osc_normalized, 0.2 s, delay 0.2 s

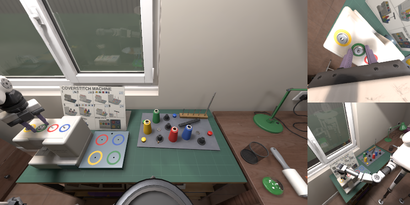R 565 532 232, 1 -1 -100, 81 -59 1, 37. Base. Head 0 42. Camera 254 0 660, 74 0 -67, 0 -100 0

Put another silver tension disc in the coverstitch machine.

[0.005, -0.047, 0.141, -0.001, 0.002, -0.006, 0.32, 0.000, 0.000, 0.000, 0.000, 0.000]
